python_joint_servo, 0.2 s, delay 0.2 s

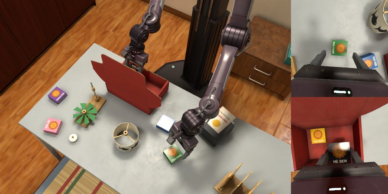R joints -7 -7 -31 84 30 -59 -14, 430 -10 95, 32 8 -94, 24 -97 0, 63. L joints 16 14 18 56 -30 -60 -3, 540 394 78, 23 -5 -97, -18 -98 0, 88. Torso joints 944. Base. Camera 897 622 1205, -33 -38 -87, -74 68 -2
right.servo_j([-0.121, -0.127, -0.533, 1.468, 0.517, -1.035, -0.246])
right.gripper.move(0.063)
left.servo_j([0.283, 0.236, 0.322, 0.978, -0.526, -1.055, -0.046])
left.gripper.move(0.088)
torso.move(0.944)
base.move(0.000, 0.000, 0.000)

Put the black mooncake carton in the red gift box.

right.servo_j([-0.014, -0.130, -0.505, 1.215, 0.346, -1.001, -0.065])
right.gripper.move(0.055)
left.servo_j([0.403, 0.263, 0.230, 0.678, -0.404, -0.874, -0.131])
